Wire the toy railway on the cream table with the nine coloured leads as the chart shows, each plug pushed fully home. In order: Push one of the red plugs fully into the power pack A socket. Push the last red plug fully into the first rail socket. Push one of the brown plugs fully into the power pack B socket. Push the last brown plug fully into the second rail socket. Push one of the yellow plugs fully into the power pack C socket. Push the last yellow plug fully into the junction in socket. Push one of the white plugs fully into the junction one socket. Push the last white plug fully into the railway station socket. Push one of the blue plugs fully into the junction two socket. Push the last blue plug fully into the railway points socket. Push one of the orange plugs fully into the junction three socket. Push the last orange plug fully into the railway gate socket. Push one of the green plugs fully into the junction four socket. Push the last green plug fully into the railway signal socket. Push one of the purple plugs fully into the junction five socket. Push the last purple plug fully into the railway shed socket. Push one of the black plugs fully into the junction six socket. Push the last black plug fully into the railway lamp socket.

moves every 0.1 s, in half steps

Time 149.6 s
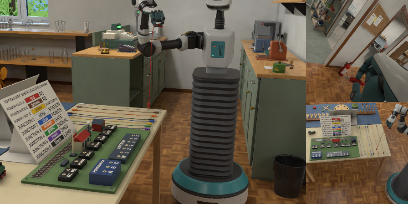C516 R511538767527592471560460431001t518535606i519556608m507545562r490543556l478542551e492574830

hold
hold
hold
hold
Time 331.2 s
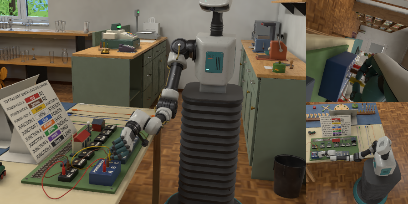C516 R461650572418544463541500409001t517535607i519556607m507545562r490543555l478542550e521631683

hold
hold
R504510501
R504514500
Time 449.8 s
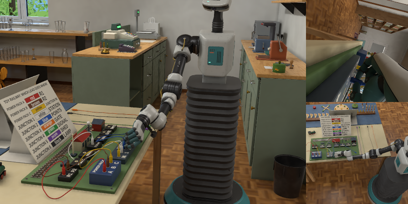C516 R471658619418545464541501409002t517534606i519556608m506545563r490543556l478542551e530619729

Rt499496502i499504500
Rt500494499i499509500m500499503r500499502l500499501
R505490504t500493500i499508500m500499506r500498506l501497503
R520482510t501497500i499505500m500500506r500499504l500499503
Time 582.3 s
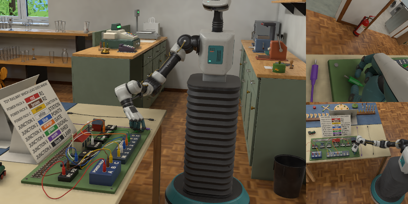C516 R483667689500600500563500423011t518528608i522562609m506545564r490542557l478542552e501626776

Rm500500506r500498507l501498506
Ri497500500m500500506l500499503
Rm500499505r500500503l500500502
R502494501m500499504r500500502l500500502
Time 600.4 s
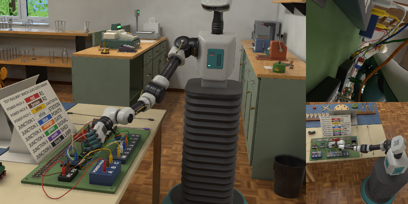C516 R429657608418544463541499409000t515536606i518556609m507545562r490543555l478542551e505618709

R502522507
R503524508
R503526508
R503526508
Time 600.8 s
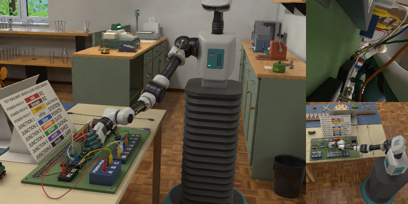C516 R429658608418543462541499409000t514536606i518556608m507545562r490543555l478542551e505618709

hold
hold
R503526508507500498500
R503528510510500497500
R503528510
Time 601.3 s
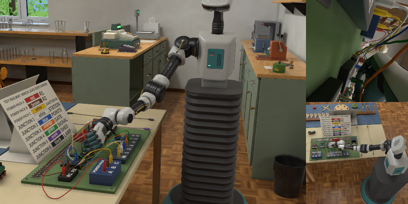C516 R429658608418544463541500409000t514536605i518556608m507545562r490543555l478542551e505617708

R503530510
R503532510
R503534510
R503534510
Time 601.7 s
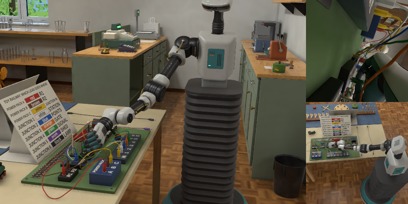C516 R429658608418544463541500409000t513537605i518557608m507545562r490543555l478542551e505617707

R503536510
hold
hold
R504536512
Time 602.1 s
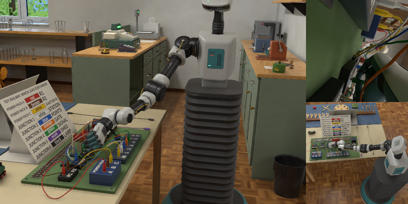C516 R429659608418544463541500409000t512537605i518556608m507545562r490543555l478542551e505616707

R504538512506500496500
R504540512
R503540514
hold
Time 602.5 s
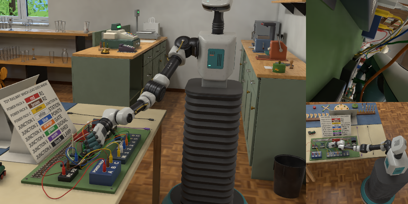C516 R429659608419545463542500409000t512537605i518557608m507545562r490543555l478542551e505616707

R504540512
R503534510
R503532510
hold
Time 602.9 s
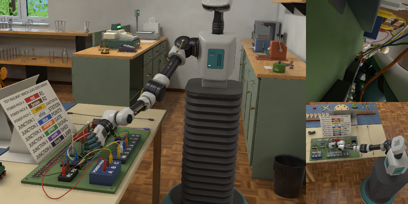C516 R429661608419545463542500409000t512537605i518557608m507545562r490543555l478542551e505616707

hold
R502512505t507515492i504482489
R504494501506502500500t506510495i502488492m500499503r500499502l500499501
R502492501t505500499i500499497m500499506r500499504l501498505
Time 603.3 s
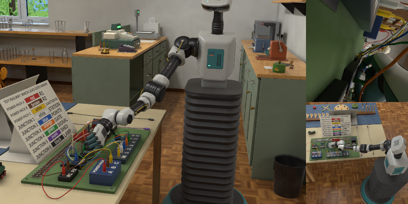C516 R429660608419546464541501409000t516536605i523557609m507545564r490542556l478541551e505617707

R504496501t503494502i497507498m500498508r500498508l501498508
Rt501494500i495509499m500500506r500499505
R507494505t501492502i498509501m500500506
R520486510t500496501i498503501r500500502l500500502
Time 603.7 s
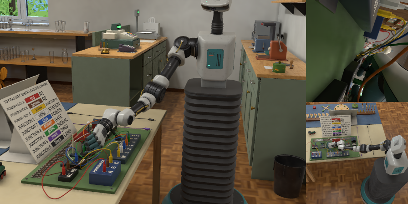C516 R429660608419546465541502409011t518529606i518565608m507544572r490541563l479539558e506617708

R536476518i499500500
R549468523t500501500r500500502
R549458523r500500502
R540442518
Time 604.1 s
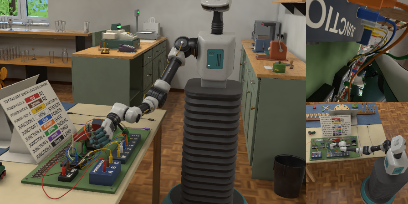C516 R438654612419546465541502409012t518528607i517566608m507544574r490541565l479539560e508627717

R529426513r500499501
R520416510
R516416508
R513428505
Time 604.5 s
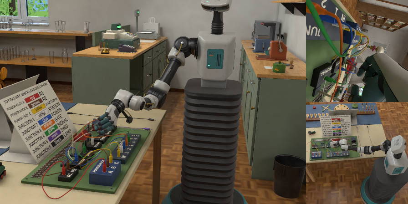C516 R442638614418546465541502409011t518529607i517566608m507544574r490540566l479539560e507628721

R509446504
R506470502
R503486503
hold
hold
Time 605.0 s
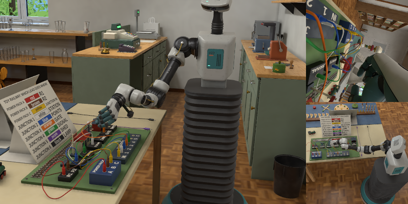C516 R443633614418546465541502409011t518529607i517566608m507544574r490540566l479539560e506628720

hold
hold
R502498501
hold
R502498501
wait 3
Rt500499501i500501502
Rt500493509i498509511
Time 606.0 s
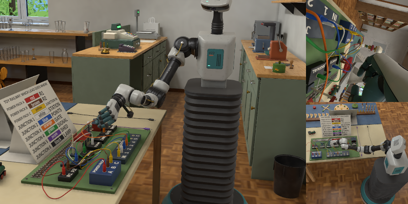C516 R443633614418546465541502409011t518529607i517566608m507544574r490540566l479539560e506628720

Rt500481516i497524517
Rt499469515i498532513
Rt498470508i500525505
Rt499478501
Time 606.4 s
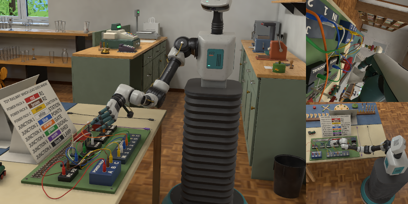C516 R443633614419546465541502409059t517498625i515599625m507544574r490540566l479539560e506628720

Rt499490498i501506498
Rt499496499
Ri500503499
Rt499502501i500499501
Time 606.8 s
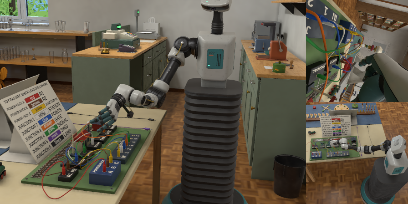C516 R443633614419546465541502409072t515488623i515605624m507544574r490540566l479539560e506628720

R506494507500502494500t500502501i500499501
R510492513499504485500t500503501i500495502
R514488518500508477500t500503501i500493502
R518486524501512470500t500511502i500486503m500500498r500500498l500500498
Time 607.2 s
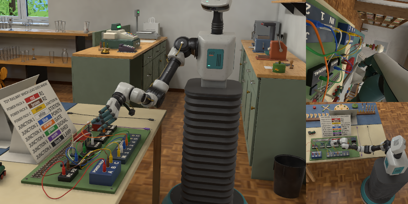C516 R444633616422554467538499408066t515491624i515600625m507544574r490540566l479539560e506628721

R520484527500514466500t500505500i500497500m499500500r499500500l501500500
R520486527501514464500t500510502i500493501m500500499r500500499l500500499
R520486527502514462500t500498499i500504498m500500501r500500501l500500501
R519486529502516462500t500501500i499500500
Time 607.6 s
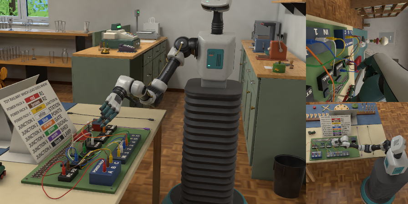C516 R448632622435572475527491404053t515500626i515592627m506544573r490540565l479539559e503627723

R519484529502516462500t500509501i500492501m500500499r500501499l500500499
R518486526502514462500t500504499i500497499m500500501r500500501l501500500
R518486526502514462500t500499500i500502500m500500501r500500501
R518488526502514462500t500505500i500496500m500500499r500500499l500500499
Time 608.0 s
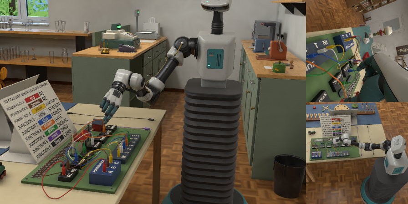C516 R452630627451585481516487402047t515505626i515589626m506544574r490540566l479539559e498624725

R517488528502514462500t500503499i500495499m500499500r500501500l500500501
R515488527502514462500t500506499r500500501l500500501
R515488527502516462500t500505499i500495499m500500501r500500501
R516490525501516464500
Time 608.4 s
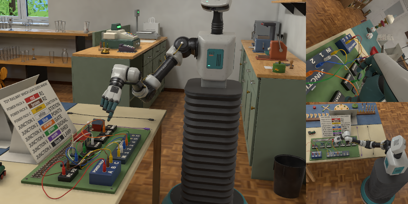C516 R456629633477596486500486401040t515509625i515585625m506543574r490540566l479539560e492621729

R518490526501514464500i500495500
R517490528502514462500t500506500i500495500
R516490530500514461500t500508500i500495500
R516492530500514461500t500506500i500495500
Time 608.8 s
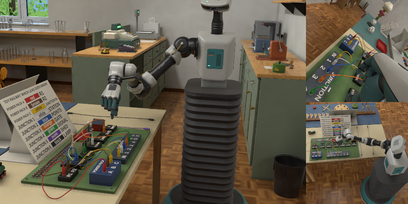C516 R460628638502599488486488402030t515516625i515578626m506544574r490540566l479539560e485618736

R517490528501514464500i500495500
R517490528501514464500t500507500i500495500
R517490528501514464500t500504500i500495500
R517490528500514466500t500504500i500495500
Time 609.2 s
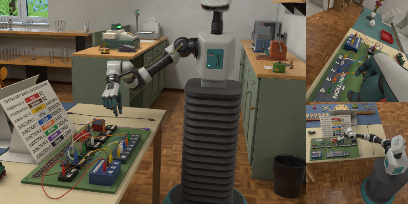C516 R464627644526596487474494404021t515522625i515572626m506544574r490540566l479539560e477612746

R514492525500510472500t500505500i500495500
R512494520502508479500i500495500
R506494511501504487500t500502499i500498499
R505496504t500509498i501490498m500500499r500500499l500500499
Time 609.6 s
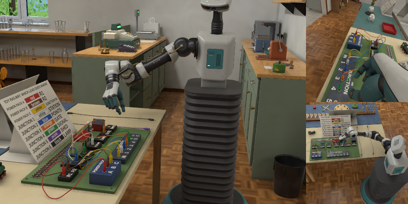C516 R467626648539591486467500406014t516526625i515567626m506544574r490540566l479539560e473606753

Rt500503499i500497499m499500500r500500499
Rt500509498i501491498m500500498r500500498l500500498
Rt501514496i502487496m500500497r500500497l501500497
Rt501511497i502490497r500500497 B495500500
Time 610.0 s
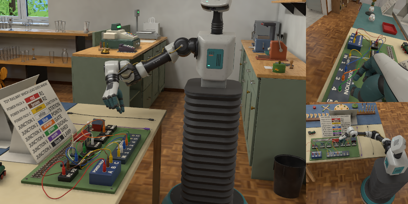C516 R467626648540591486467500405000t516537622i517556623m506544572r490540564l479539558e472605754

Rt499492503i498510503m500500502r500500502l500500502 B485500500
Rm500500502r500500502l500500502 B472500500
Rt499490503m500500502r500500502 B459500500
Rm500500501r500500501l500500501 B448501500
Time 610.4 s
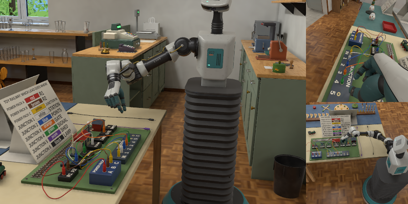C516 R468626654540591486468500405008t515531624i515564625m506544573r490540565l479539559e474604765

Ri500501500 B440501500
B434501500
B432500500
B432500500
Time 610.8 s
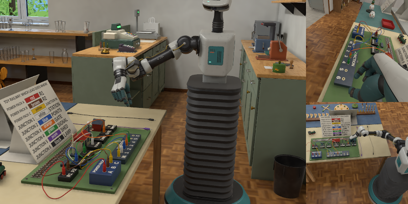C516 R474626683540591486468499405011t515529625i515565626m506544574r490540566l479539560e479605789

B436501500
B442501500
B450501500
B460500500
